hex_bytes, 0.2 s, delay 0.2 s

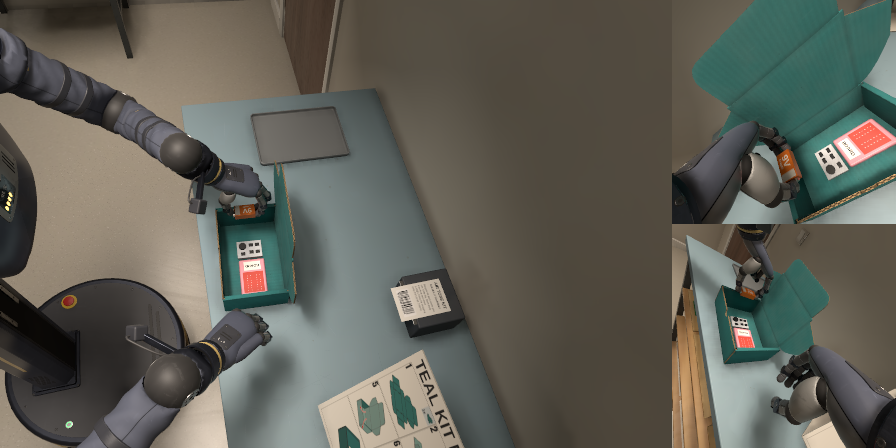R -57 876 244, 14 99 8, 55 -14 82, 21, tips 15 29 125, 21 65 126, 4 65 126, -12 66 122, -27 68 109. L -76 912 541, 1 100 -1, -98 0 -21, 42, tips 14 -18 125, 24 -75 126, 6 -75 125, -10 -43 56, -22 -42 51. Camera 1873, 12 86 49, 99 -14 0

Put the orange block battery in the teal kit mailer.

800800800800800800C53800800800800800800800800800800800800800800800A4E7ED8217F77F781BB61800800800800800800800800800800800800800800800
